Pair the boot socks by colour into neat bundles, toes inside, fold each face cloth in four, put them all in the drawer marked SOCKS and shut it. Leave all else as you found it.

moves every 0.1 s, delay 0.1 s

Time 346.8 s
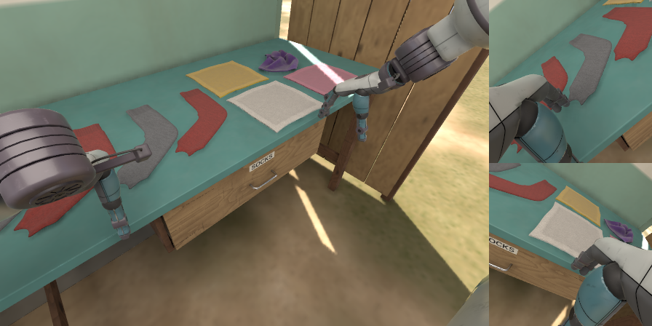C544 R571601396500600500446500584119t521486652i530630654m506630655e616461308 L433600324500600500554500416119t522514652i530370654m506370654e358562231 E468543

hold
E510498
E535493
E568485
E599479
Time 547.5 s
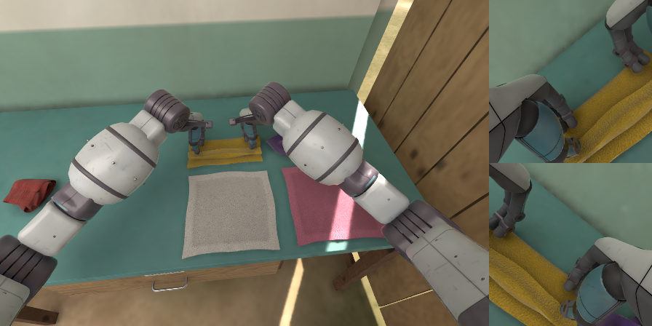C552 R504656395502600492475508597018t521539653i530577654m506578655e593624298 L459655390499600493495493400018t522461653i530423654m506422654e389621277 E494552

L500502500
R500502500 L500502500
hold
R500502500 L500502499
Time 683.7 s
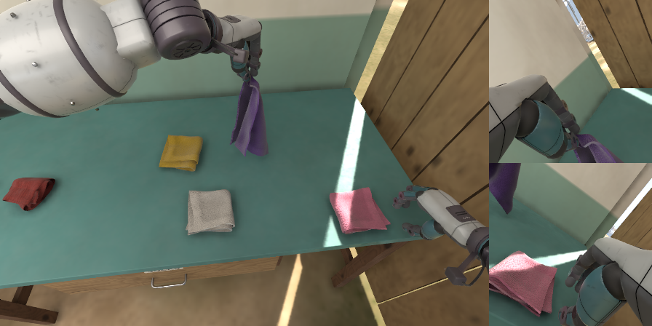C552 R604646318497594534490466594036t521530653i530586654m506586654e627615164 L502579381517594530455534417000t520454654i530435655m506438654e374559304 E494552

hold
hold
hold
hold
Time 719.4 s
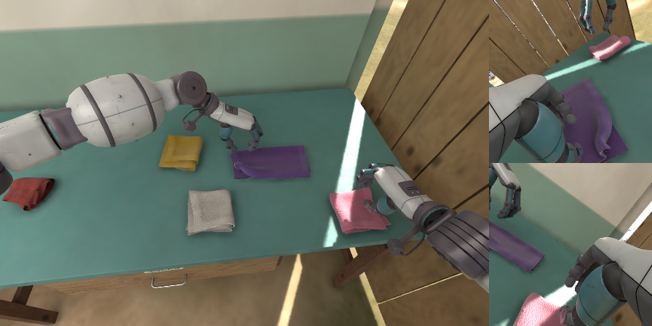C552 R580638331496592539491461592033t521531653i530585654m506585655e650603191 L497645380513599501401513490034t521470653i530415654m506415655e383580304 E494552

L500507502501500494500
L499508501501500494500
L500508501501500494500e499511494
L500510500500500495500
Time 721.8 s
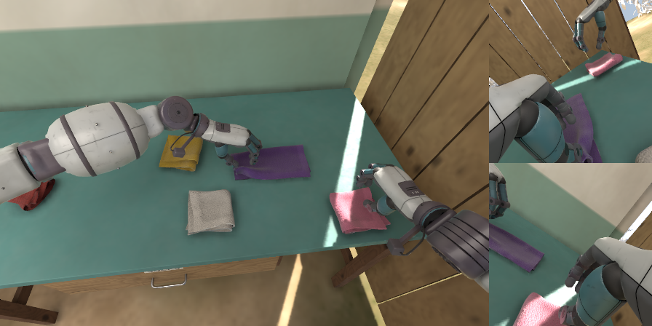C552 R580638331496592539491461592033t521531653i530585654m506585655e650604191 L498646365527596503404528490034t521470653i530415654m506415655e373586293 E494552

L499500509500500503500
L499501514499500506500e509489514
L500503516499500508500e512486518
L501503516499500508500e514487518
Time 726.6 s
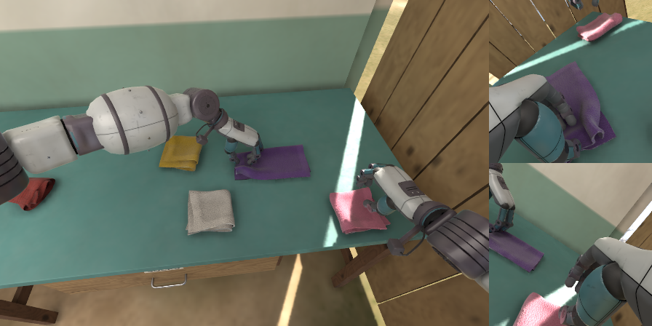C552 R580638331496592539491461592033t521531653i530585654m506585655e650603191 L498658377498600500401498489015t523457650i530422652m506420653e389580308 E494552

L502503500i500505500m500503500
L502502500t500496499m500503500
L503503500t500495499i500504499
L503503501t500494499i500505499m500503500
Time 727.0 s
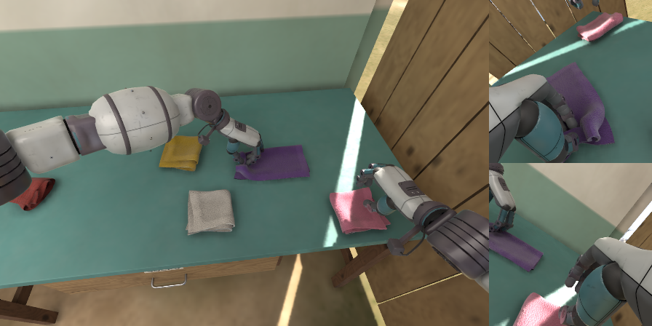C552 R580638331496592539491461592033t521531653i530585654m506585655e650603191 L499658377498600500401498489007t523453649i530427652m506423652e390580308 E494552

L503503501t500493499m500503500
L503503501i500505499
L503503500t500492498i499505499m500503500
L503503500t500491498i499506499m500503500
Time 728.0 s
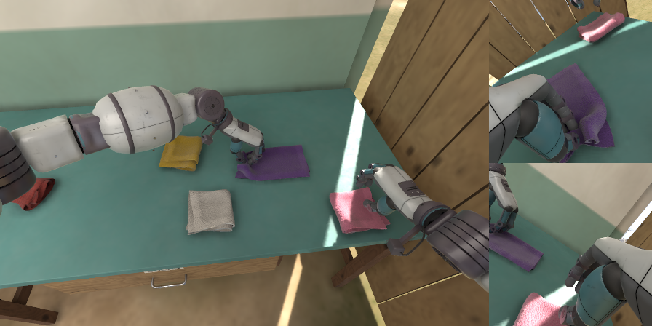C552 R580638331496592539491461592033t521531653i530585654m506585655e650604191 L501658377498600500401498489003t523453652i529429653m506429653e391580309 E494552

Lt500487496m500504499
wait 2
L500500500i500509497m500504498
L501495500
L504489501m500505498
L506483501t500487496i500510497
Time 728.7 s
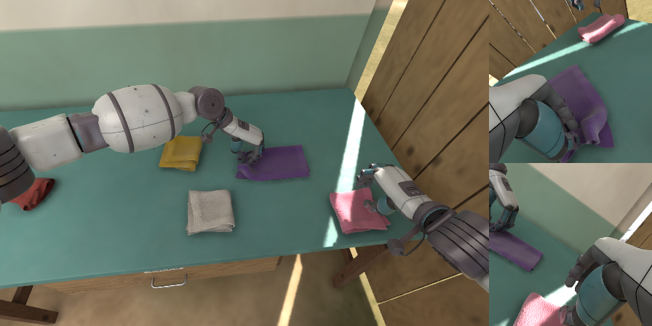C552 R580638331496592539491461592033t521531653i530585654m506585655e650603191 L501656377498600500401498489003t523452652i530429654m506430653e391579309 E494552

L507481500
L508483500t501486495i500511496
L510485501m501505499
L511487501e507491507
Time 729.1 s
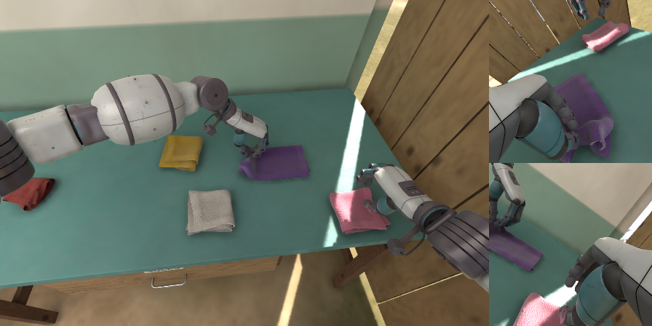C552 R580638331496592539491461592033t521531653i530585654m506585655e650603191 L504649378498600500401498489002t523452652i530429654m506430653e391577311 E494552

L513489501
L514490501t500485495i499511496
L516491501
L518491502
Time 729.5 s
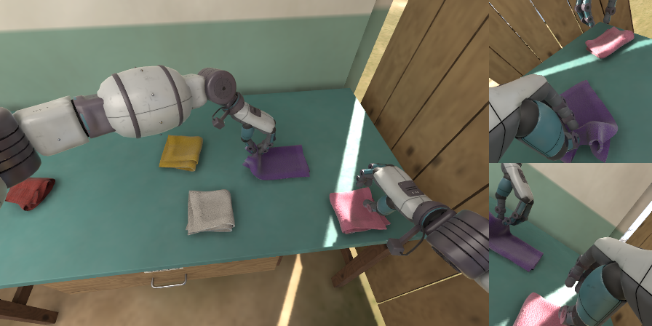C552 R580638331496592539491461592033t521531653i530585654m506585655e650604191 L511644378498600500401498489002t523452652i530429654m506431654e396574314 E494552

L517493502
L515496501i500512496m500505498
L512497500
L508499500
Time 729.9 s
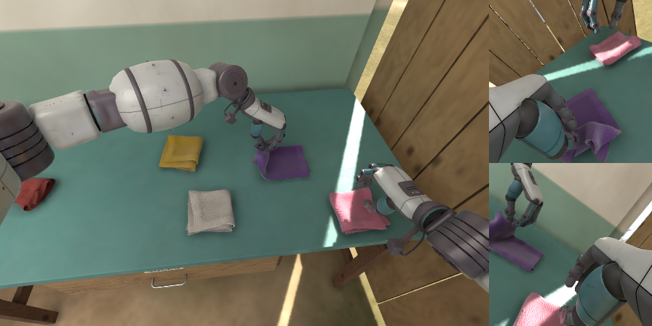C552 R580638331496592539491461592033t521531653i530585654m506585655e650604191 L517642379498600500401498490002t523452652i530430654m506431654e400573316 E494552

Lt500484495
L501500500
hold
Lt500484494i500513495m500506497
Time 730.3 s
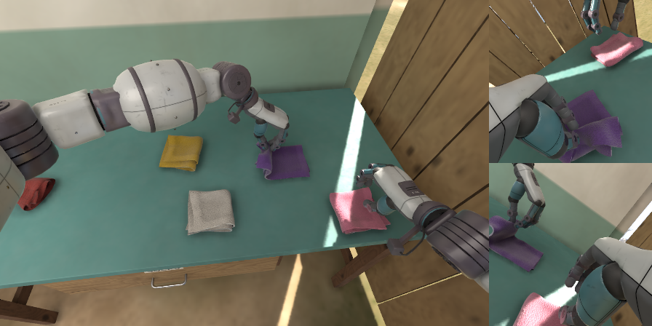C552 R580638331496592539491461592033t521531653i530585654m506585655e650604191 L518642379498600500401498489002t523452653i530429654m506431654e401573317 E494552

hold
hold
hold
hold
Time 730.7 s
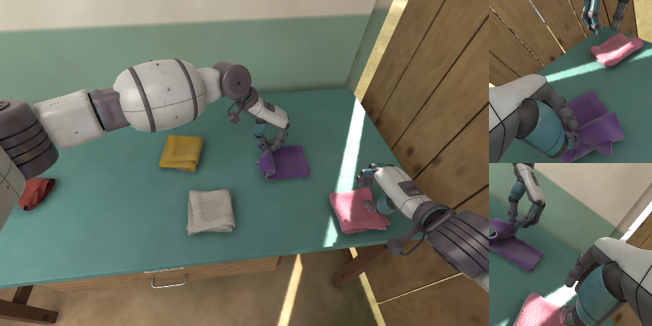C552 R580638331496592539491461592033t521531653i530585654m506585655e650604191 L518642379498600500401498489001t523452653i531429654m506431654e401573317 E494552

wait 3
L504500501e504497503
L510501501e509497505
L516501502
L520502502
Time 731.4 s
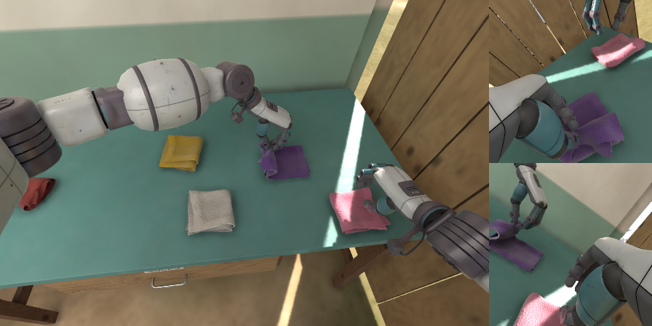C552 R580638331496592539491461592033t521531653i530585654m506585655e650604191 L522642379498600500401498489001t523452653i531429654m506431654e404573318 E494552

L521503502
L519504501
L516505501500500500500
L514506501
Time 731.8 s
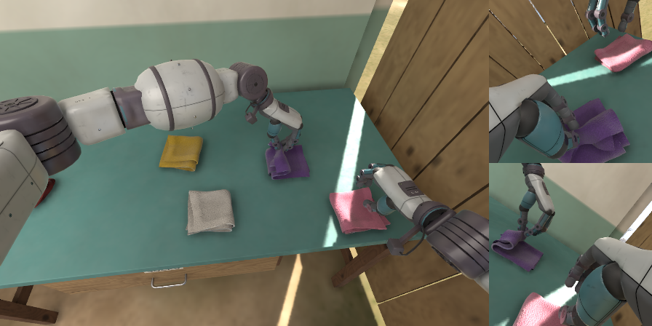C552 R580638331496592539491461592033t521531653i530585654m506585655e650604191 L530643380498600499401498490001t523452653i531429654m506431654e411574320 E494552

L512510501
L511513501e511504502
L508515501
L506513501
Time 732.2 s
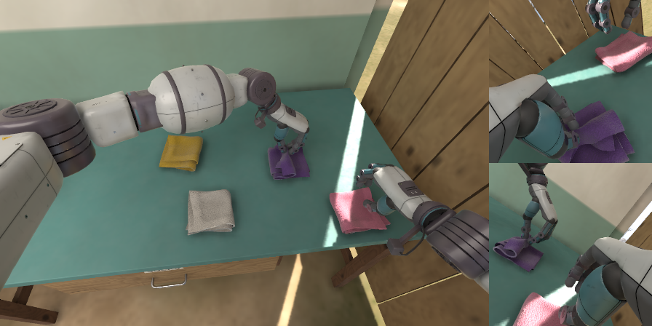C552 R580638331496592539491461592033t521531653i530585654m506585655e650604191 L535648381498600499401498490001t523452653i531429654m506431654e416576321 E494552

L504511500
L502507500
L500504500
hold
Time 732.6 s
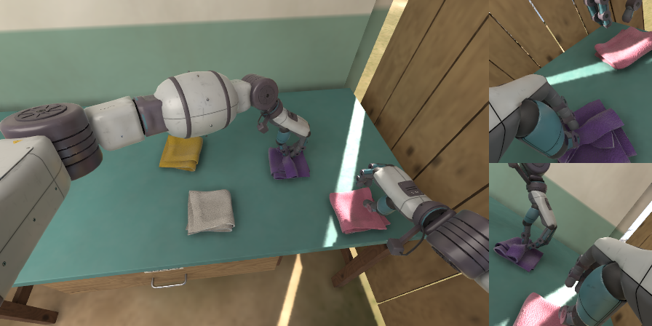C552 R580638331496592539491461592033t521531653i530585654m506585655e650604191 L536652380498600500401498490001t523452653i531429654m506431654e418578321 E494552

hold
hold
L503500500t500488495i499510496m500503498
L506500501t499503499i499497499m500492500
L507499501t498519501i499483501m500481501
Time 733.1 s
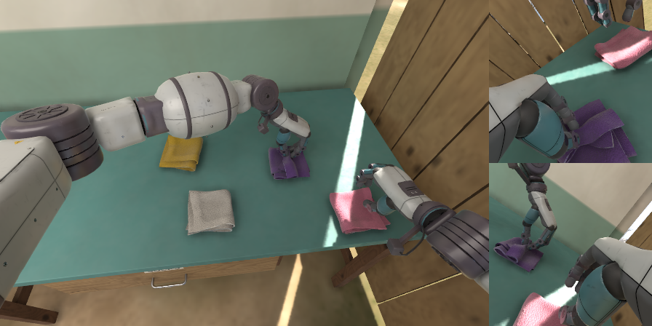C552 R580638331496592539491461592033t521531653i530585654m506585655e650604191 L537652381498600500401498490003t523453652i530429654m506429654e419578321 E494552

L507499500t498525501i500480500m500484500
L507499500t499523501i500481500m500483500
L507499501t500511500i500491500m500491500
L507499501
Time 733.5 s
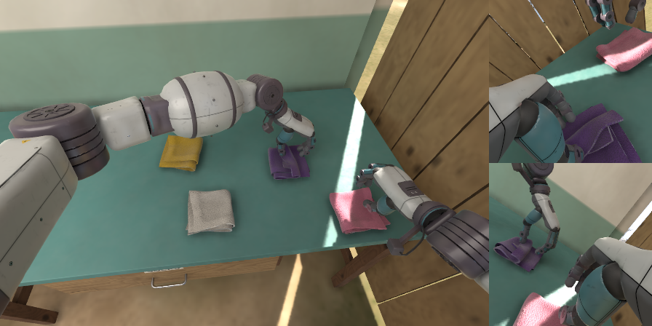C552 R580638331496592539491461592033t521531653i530585654m506585655e650604191 L540652381498600500401498490049t521477653i530407654m506408654e422579322 E494552

L506499501
L507499501
L507499501
L507499500
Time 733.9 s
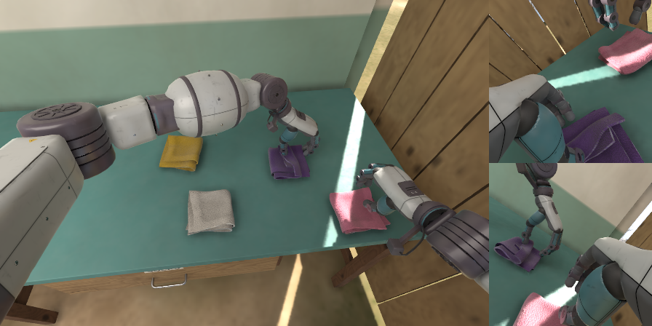C552 R580638331496592539491461592033t521531653i530585654m506585655e650604191 L542651381498600500401498490050t521478653i530407655m506407654e423579322 E494552

L506499500
L506499501e506496503
L506499501
hold
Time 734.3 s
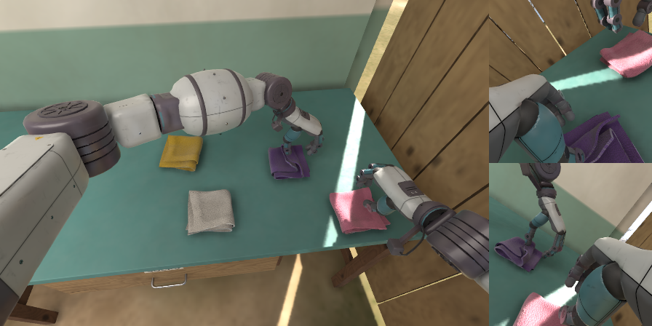C552 R580638331496592539491461592033t521531653i530585654m506585655e650604191 L545651382498600500401498489050t521478653i530407655m506407654e426577323 E494552

L502501500
hold
L500500500
hold
hold
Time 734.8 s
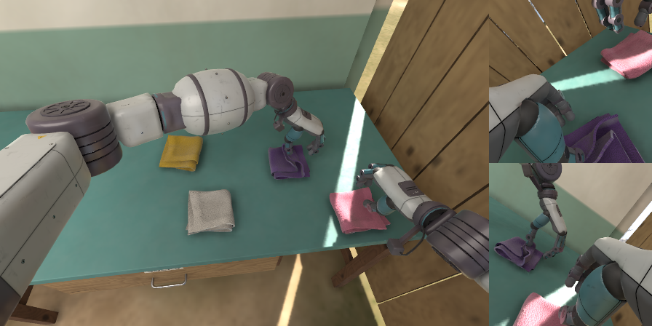C552 R580638331496592539491461592033t521531653i530585654m506585655e650604191 L546651382498600500401498490050t521478653i530407655m506407654e427578323 E494552

hold
L504500500
L508499500
L512498501
L514497502
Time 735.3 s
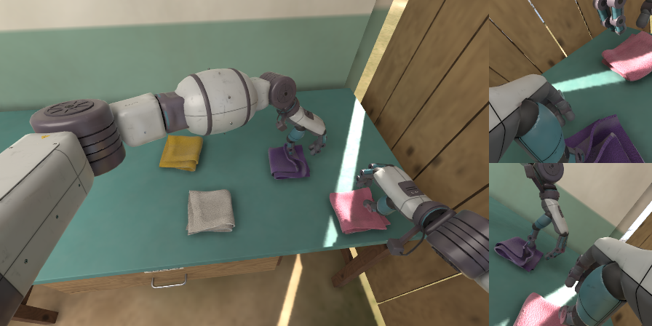C552 R580638331496592539491461592033t521531653i530585654m506585655e650604191 L549650382498600500401498490050t521478653i530407655m506407654e430578324 E494552

L514495502
L513492501
L510488501
L509485501
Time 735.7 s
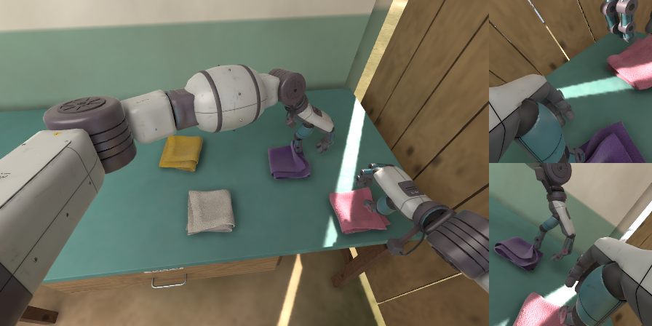C552 R580638331496592539491461592033t521531653i530585654m506585655e650604191 L554648382498600500401498490050t521478653i530407655m506407654e433577325 E494552

L506484501
L503485500e500489504
L500485500
L499484500
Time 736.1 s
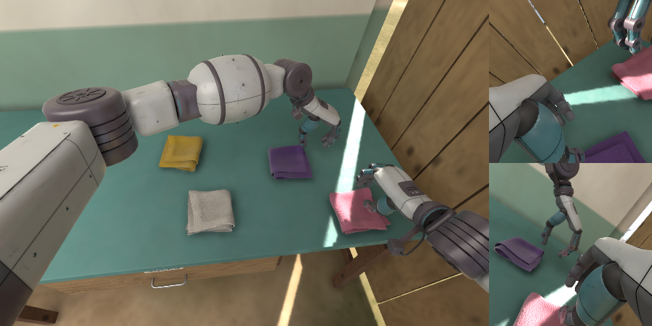C552 R580638331496592539491461592033t521531653i530585654m506585655e650603191 L556640382498600500401498490050t521478653i530407655m506407654e435572326 E494552

L499483500
L499484500
L498485500
L498488499
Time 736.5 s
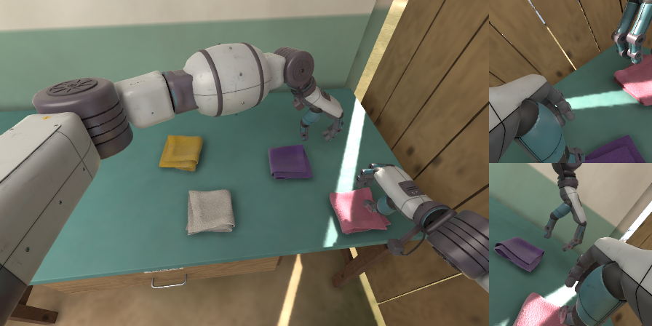C552 R580638331496592539491461592033t521531653i530585654m506585655e650603191 L555633382498600500401498489050t521478653i530407655m506407654e433569327 E494552

L498491500
L498494500
hold
hold
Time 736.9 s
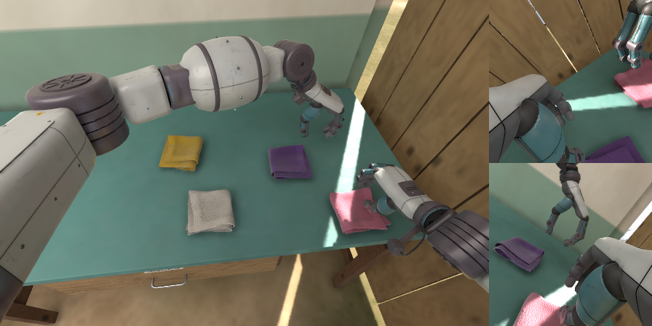C552 R580638331496592539491461592033t521531653i530585654m506585655e650603191 L554631382498600500401498490050t521478653i530407655m506407654e432568327 E494552

hold
E503508
E510529
E518554
E523568
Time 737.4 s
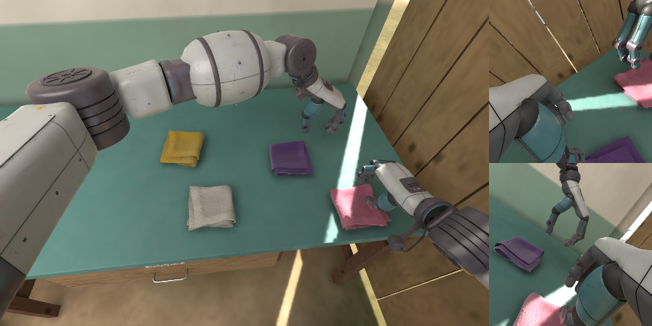C554 R581637330496592539492461592033t521531653i530585654m506585655e650603189 L556630382498600500400498491050t521478653i530407655m506407654e433567328 E495554

E520559
hold
hold
hold
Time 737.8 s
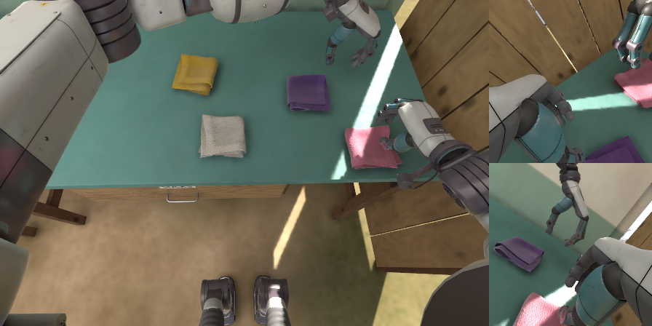C569 R589633327500592539500461592033t521531653i530585654m506585655e646598181 L569625380498600500400498499050t521478653i530407655m506407654e442562338 E500568

hold
hold
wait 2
B497499500
B488497500
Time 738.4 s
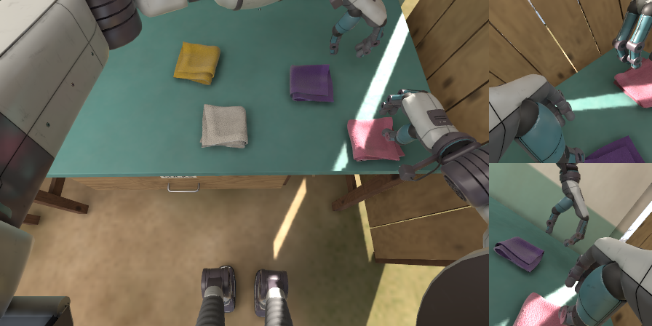C570 R590633327500592539500461592033t521531653i530585654m506585655e645598180 L570625380498600500400498500050t521478653i530407655m506407654e443562338 E500569

B475495500
B462492501
B452490501
B444488501
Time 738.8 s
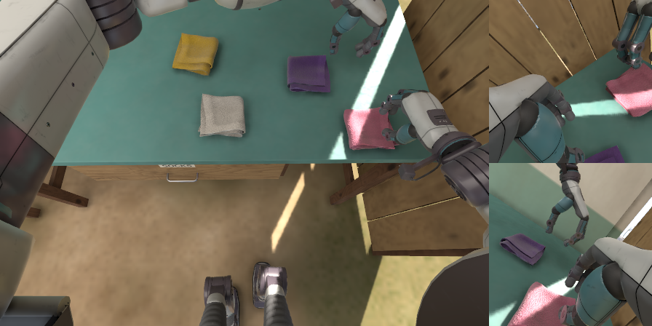C570 R590633327500592539500461592033t521531653i530585654m506585655e646598180 L570625380498600499400498500050t521478653i530407655m506407654e443562337 E500569

B439487501
B438487501
B439487501
B443488501
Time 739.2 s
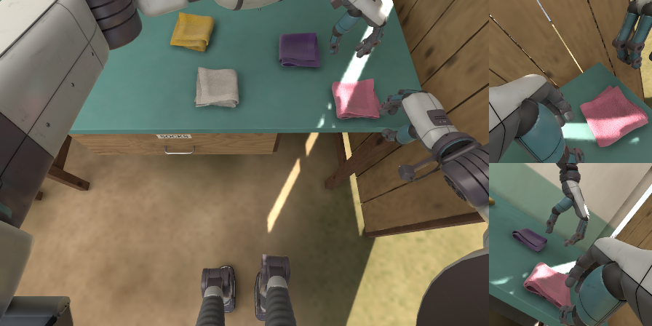C570 R590633327500592539500461592033t521531653i530585654m506585655e645598180 L570625380498600500400498500050t521478653i530407655m506407654e442562338 E500569

L500500501 B450489501
B459491501
B471494500
B484497500
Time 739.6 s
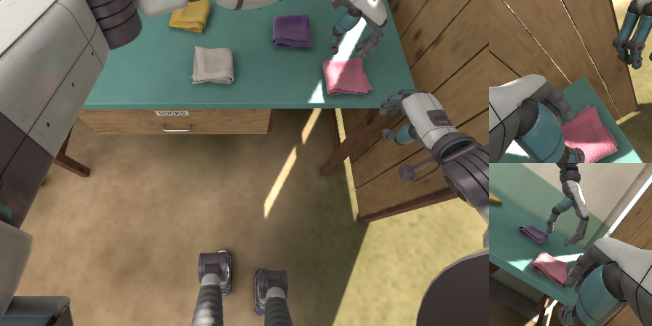C569 R590633327500592539500461592033t521531653i530585654m506585655e645598183 L570625381498600500400498500050t521478653i530407655m506407654e442562341 E500569

hold
hold
hold
hold
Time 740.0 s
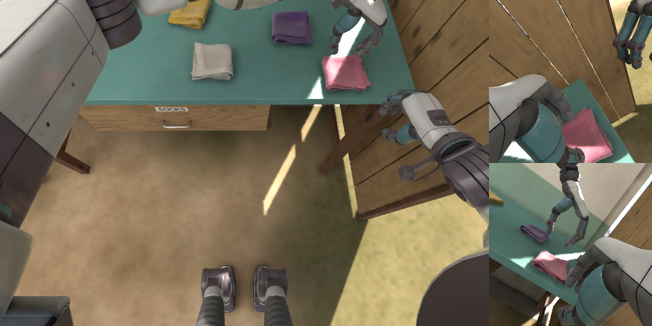C570 R590633326500592539500461592033t521531653i530585654m506585655e645598179 L570626380498600500400498500050t521478653i530407655m506407654e443562337 E500569

hold
hold
hold
hold
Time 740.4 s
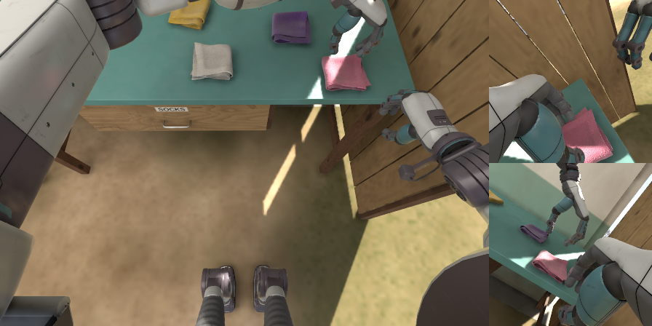C570 R590633327500592539500461592033t521531653i530585654m506585655e645598181 L570625381498600500400498500050t521478653i530407655m506407654e443562338 E500569

hold
hold
L493499497500498499500t500497500i500502500m500501500
L483498493501495498500t500494500i500506500m500505500
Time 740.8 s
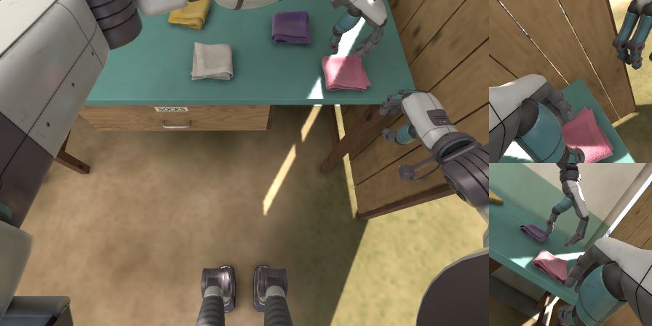C570 R590633327500592539500461592033t521531653i530585654m506585655e645598180 L570625380498600500400498499050t521478653i530407655m506407654e442562338 E500569

L471497490502491497500t500494500
L463496487501488495500t500495500i500506500m500505500
L459497485501487494500t500496500i500504500m500505500e443498490
L459498484501488495500t500501500i500501500m500501500
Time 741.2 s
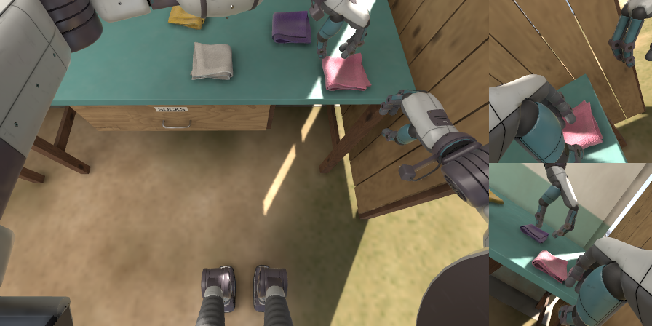C570 R590633327500592539500461592033t521531653i530585654m506585655e646598180 L555624375504600503402505482036t521471653i530414655m506413654e420562335 E500569

L461497484501488495500t500495499i500504499m500502499
L461499485501487495500t500499500i500501500m500501500
L461499485502487495500i500502500m500501500
L460498485502487495500t500494499i500504499m500502500
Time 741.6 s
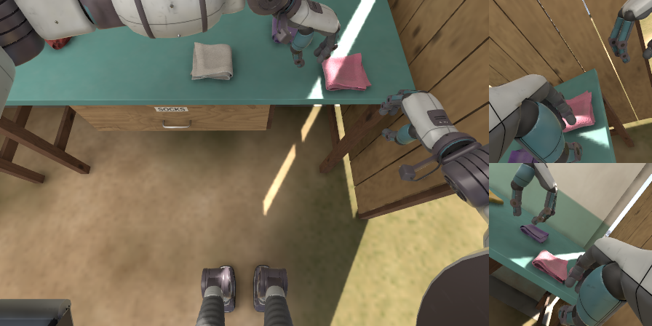C570 R590633327500592539500461592033t521531653i530585654m506585655e645598180 L540623370510599506406512467032t522468653i530416654m506415654e403563329 E500569

L460500485501488495500t500500501i500499500m500501500e456511473
L461501485501488495500t500501500i500498500e458512471
L462500486501487495500t500503501e460514469
L462501485502487496500t500501500e462516466
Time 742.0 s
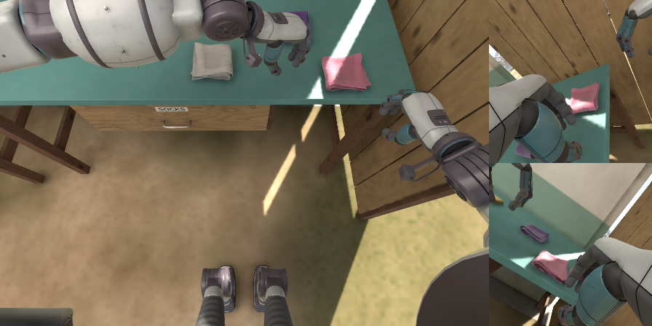C570 R590633327500592539500461592033t521531653i530585654m506585655e645598180 L522622362517598512417521448032t521468653i530416654m506416654e379570314 E500569

L461501485503488496500e463516463
L461502483504488495500e464516460
L461505482505489495500e465516456
L460506482507489496500e466515453
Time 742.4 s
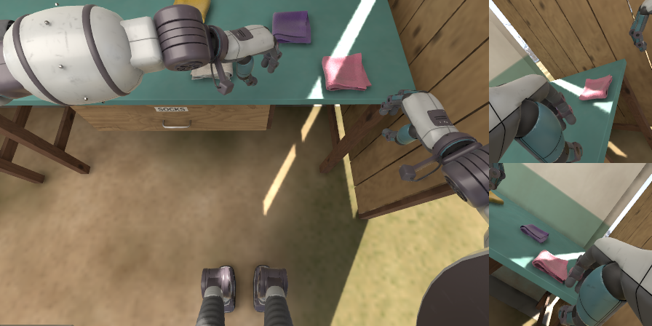C570 R590633327500592539500461592033t521531653i530585654m506585655e645598180 L505623356521595521429530436032t521468653i530416654m506416654e364577297 E500569

L459508482507489496500
L459511481507489496500
L459513481507489495500
L459515481507489495500
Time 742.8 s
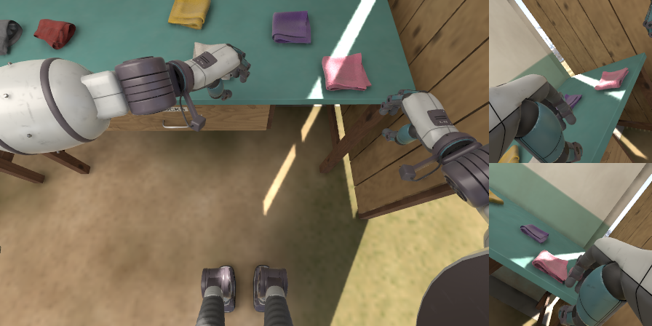C570 R590633327500592539500461592033t521531653i530585654m506585655e645598180 L488626348523591534443542429032t521468653i530416654m506416654e350583274 E500569

L460516482507490496500e477503447
L461518483507489496500e480500450
L462520485507489496500
L465520485507489496500
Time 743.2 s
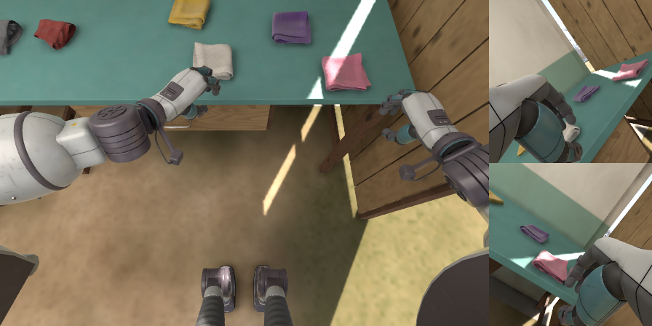C570 R590633327500592539500461592033t521531653i530585654m506585655e645598180 L471633342523585547457552426032t521468653i530416654m506416654e341583252 E500569

L467520487507489496500
L469521488507489495500
L472523491507489496500e498505474
L475524493508489497500e501509479
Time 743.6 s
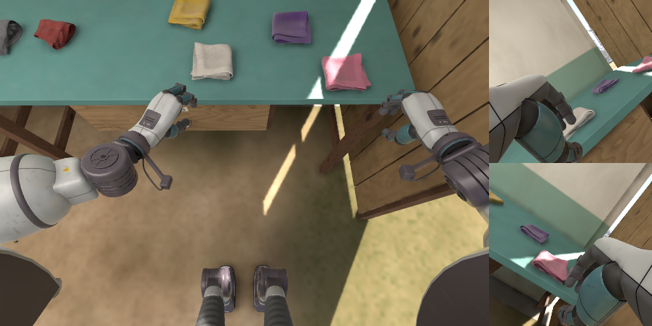C570 R590633327500592539500461592033t521531653i530585654m506585655e645598180 L458641337521578559473562427032t521468653i530416654m506416654e339584238 E500569

L477525495510490497500e504514481
L478527495512492498500e506517482
L478530496512492499500e508519484
L479533496512492499500e511523486
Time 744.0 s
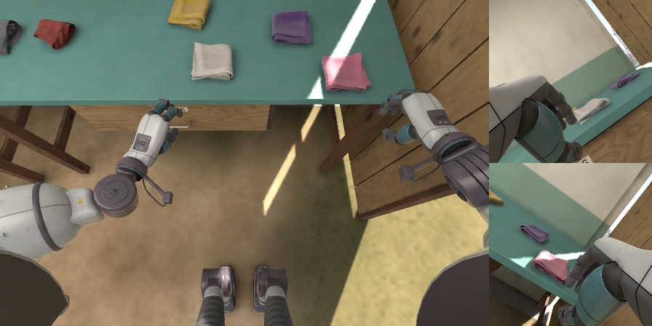C570 R590633327500592539500461592033t521531653i530585654m506585655e645598180 L448651335515567573484574435032t521468653i530416654m506416654e341590230 E500569

L480536496512492498500e514527488
L482538496512493498500e517530490
L484538498513492499500e521533492
L487539498512492499500
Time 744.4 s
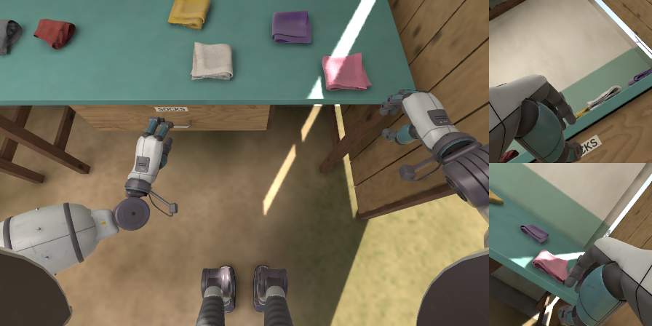C570 R590633327500592539500461592033t521531653i530585654m506585655e645598180 L439666334509552585493585449032t521468653i530416654m506416654e347601225 E500569

L491539498512492498500
L494538499511492498500
L497537503508494499500
L499535509504497500500
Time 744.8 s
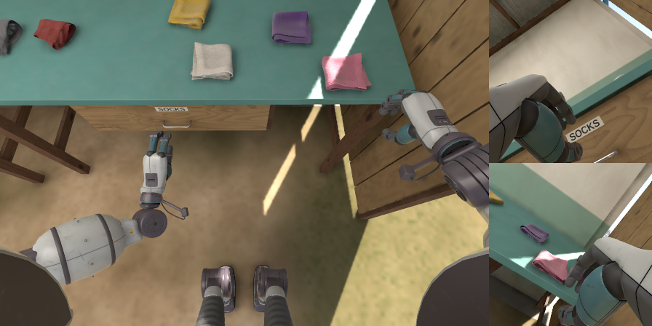C570 R590633327500592539500461592033t521531653i530585654m506585655e645598180 L436679334502538592499592462032t521468653i530416654m506416654e357614224 E500569

L500530515
L501525518
L500518516
L500513511
